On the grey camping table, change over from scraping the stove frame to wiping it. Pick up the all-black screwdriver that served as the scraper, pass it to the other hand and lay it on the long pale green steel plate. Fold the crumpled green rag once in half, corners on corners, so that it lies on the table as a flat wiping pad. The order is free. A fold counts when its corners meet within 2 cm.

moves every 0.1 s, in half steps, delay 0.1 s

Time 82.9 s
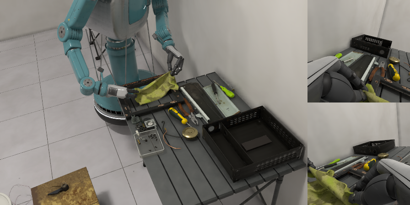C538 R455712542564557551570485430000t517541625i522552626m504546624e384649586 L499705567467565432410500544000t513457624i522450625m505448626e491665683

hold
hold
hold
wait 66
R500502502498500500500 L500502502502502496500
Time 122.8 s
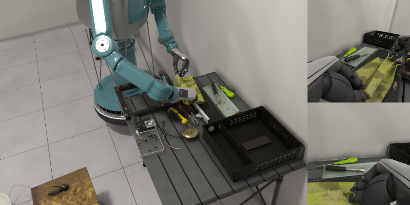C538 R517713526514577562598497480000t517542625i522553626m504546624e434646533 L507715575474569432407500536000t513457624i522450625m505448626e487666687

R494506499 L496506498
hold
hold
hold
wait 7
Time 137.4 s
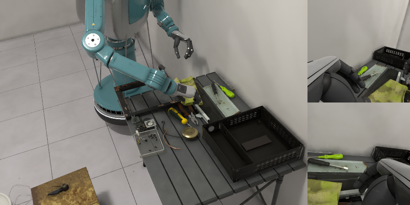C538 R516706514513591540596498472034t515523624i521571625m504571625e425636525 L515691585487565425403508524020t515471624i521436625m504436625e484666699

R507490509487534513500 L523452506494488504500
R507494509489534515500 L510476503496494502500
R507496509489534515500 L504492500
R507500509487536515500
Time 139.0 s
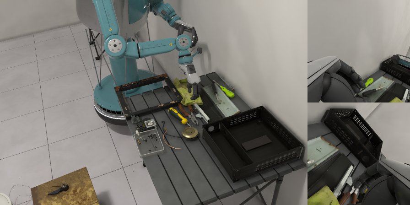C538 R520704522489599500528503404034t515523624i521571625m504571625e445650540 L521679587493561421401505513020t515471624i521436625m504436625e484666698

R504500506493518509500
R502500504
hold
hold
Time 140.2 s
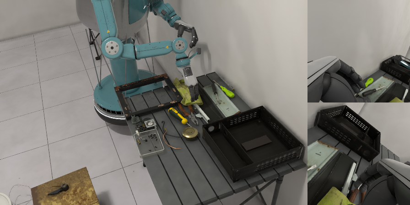C538 R521708525509599509518508402037t515521624i521573625m504573625e438653543 L521679587493561421401505513020t515471624i521436625m504436625e484666698

R496520504515496467500
R496522504513496469500
R498526502508498479500
R498530500
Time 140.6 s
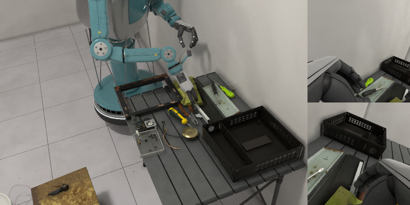C538 R521712526532593520524513404037t515521624i521573625m504573625e427653542 L521679587493561421401505513020t515471624i521436625m504436625e484666698

R500526502
R500518502
R500510500
hold
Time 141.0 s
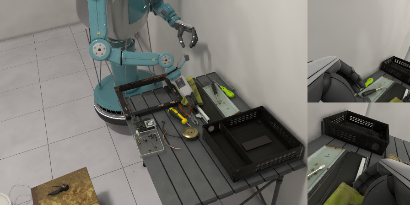C538 R521717526535591522525513404037t515521624i521573625m504573625e426654544 L521679587493561421401505513020t515471624i521436625m504436625e484666698

Ri500501501
R498504502502500502500i500502501
Rt500499501
hold
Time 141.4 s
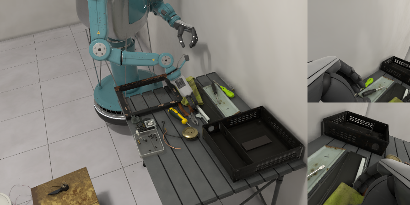C538 R521717526535591522524513404037t515521624i521572625m504573625e426654544 L521679587493561421401505513020t515471624i521436625m504436625e484666698

Rt500505500i500496500m500495500
R499502506504500502500t500506500
R499502508t500506500i500495500m500495500
R497500508504500504500t500505500i500495500m500495500
R497500506506500503500t500505500i500495500m500495500
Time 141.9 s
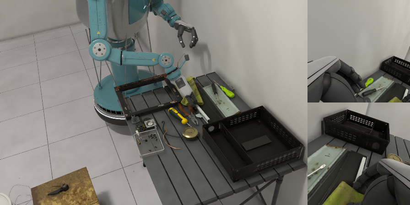C538 R521717527535591523524515404028t515525625i521568625m504568625e426654544 L521680587493561421401505513020t515471624i521436625m504436625e484666698

R498502504508500503500t500505500i500495500m500495500
R500502504510500501500t500505500i500495500m500495500
R499502506510500501500t500506500i500495500m500495500
R499500506510500503500t500506500i500495500m500495500
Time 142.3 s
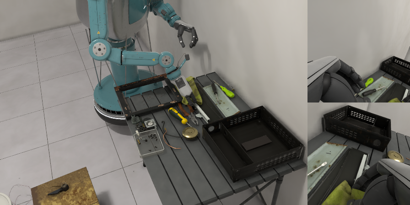C538 R520717528533590528524521405017t515531625i521562625m504562625e426654543 L521679587493561421401505513020t515471624i521436625m504436625e484666698

R498500504510500503500t500506500i500495500m500495500
R500500504508500503500t500506500i500495500m500495500
R500500504508500501500t499506500i500495500m500494500
R500500504508500501500t499507499i500494499m500493499
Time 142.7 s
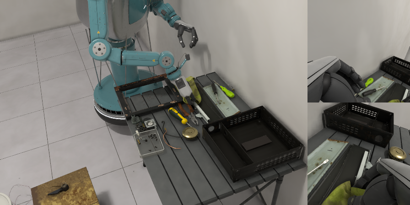C538 R520717530532588534523528407006t516536625i521557626m504557626e427653542 L521679587493561421401505513020t515471624i521436625m504436625e484666698

Rt500506499i500493499m500492499
Rt500505498i500493498m500492498
Rt500505498i499492498m501497498
Rt500514496m501494497
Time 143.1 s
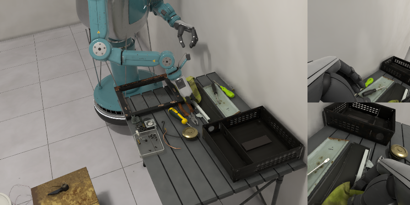C538 R520716530531587537523531408003t515535626i522553626m503553627e427653542 L521679587493561421401505513020t515471624i521436625m504436625e484666698

Rt502528490i498486494m501490495
Rt503534486i498482491m501487494
Rt502526490i498487494m501490495
R500498500498500500500t502524492i499488495
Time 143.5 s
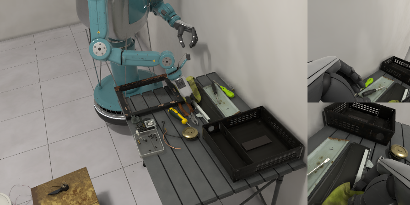C538 R520716530531587537523531408002t515536626i520552626m504553627e427653542 L521679587493561421401505513020t515471624i521436625m504436625e484666698

R500492502494500502500
R499484508487500507500
R499474512481500510500e508500499
R499468514475498512500t502524491
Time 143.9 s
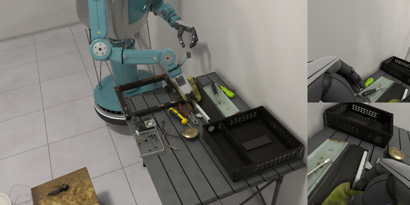C538 R519714531528591531522526406002t516537626i522553626m504554627e427653542 L521679587493561421401505513020t515471624i521436625m504436625e484666698

R499464514473498514500t502525491i498486494
R499464514473500514500t502527489i498485493m501489494
R499464514475500514500t502530487i497482492m501487493
R499468514477500512500t503533485i497480491m501486493
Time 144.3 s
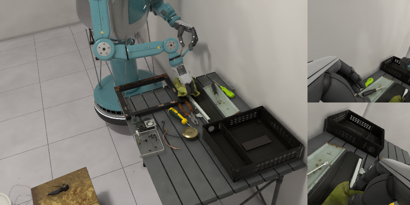C538 R519707533519597514521510403001t516537626i523552626m504554627e430653543 L521679587493561421401505513020t515471624i521436625m504436625e484666698

R499476510483500507500t503534485
R499488506490500505500t503534484i496480490m501485492
R500494502t504535484i499479490
Rt505535483i499478489
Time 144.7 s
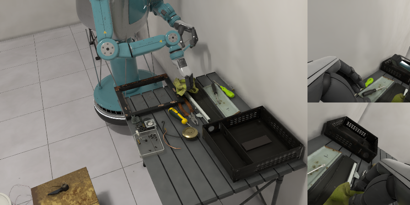C538 R518703534514599503521500402001t514538626i521552626m502554627e433654544 L521679587493561421401505513020t515471624i521436625m504436625e484666698

Rt505536483m503485492
Rt505537482i498477489m504485492
Rm504485492
hold
Rt504538481i497477488
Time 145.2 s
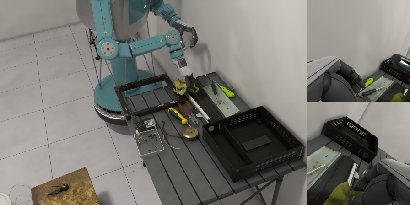C538 R518703535514599503521500402000t515538626i521552626m506554627e434654544 L521679587493561421401505513020t515471624i521436625m504436625e484666698

Ri497477488
Rt503539480m496484491
Rt503540480i496476488
Rt504540479i497476487
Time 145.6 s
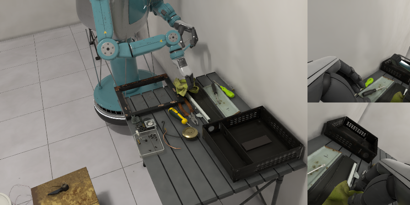C538 R518703535514599503521500402000t516538626i522552626m506554627e434654544 L521679587493561421401505513020t515471624i521436625m504436625e484666698

Rt505541479i497475487m500483491
hold
hold
hold
hold
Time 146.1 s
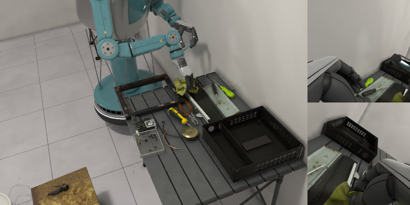C538 R518703535514599503521500402000t514538626i521551626m503553627e434654544 L521679587493561421401505513020t515471624i521436625m504436625e484666698

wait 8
R500494502498500502500
R501486506496500502500
R501472514494500502500
R500460518492502505500
R500444524491502507500e528498500
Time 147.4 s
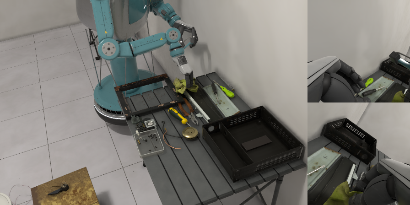C538 R518700536513599501521498402000t514538626i521551626m503553627e435654545 L521679587493561421401505513020t515471624i521436625m504436625e484666698

R501434530489502509500e536496501
R501426530487502509500e545496504
R505422530487502509500e546504522
R506422528487502507500e537536583
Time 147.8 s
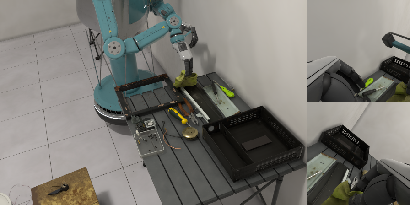C538 R518684542507599491520490403000t514538626i521552626m503553627e444654546 L521679587493561421401505513020t515471624i521436625m504436625e484666698

R504422520484502505500e531550624
R499426510484504503500e530538614
R500428502484504499500e533516582
R502436500484502499500e529506554
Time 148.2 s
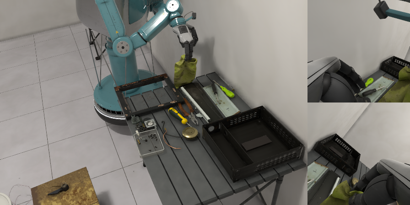C538 R519670545504598483519482403000t514538626i521552626m503553627e449661564 L521680587493561421401505513020t515471624i521436625m504436625e484666698

R502448500486502499500e525500534
R504464500e520498520
R502478500496500498500e511498511
hold
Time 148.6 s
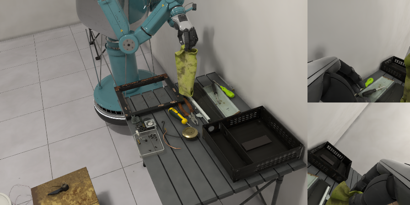C538 R519659545505596474517474405000t514538626i521552626m503553627e454662573 L521679587493561421401505513020t515471624i521436625m504436625e484666698

R500498500498500500500
hold
hold
hold
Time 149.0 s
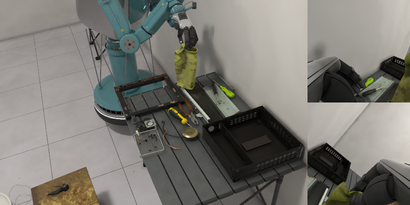C538 R519657545505596473517473405000t514538626i521552626m503553627e455661573 L521680587493561421401505513020t515471624i521436625m504436625e484666698

hold
hold
hold
hold
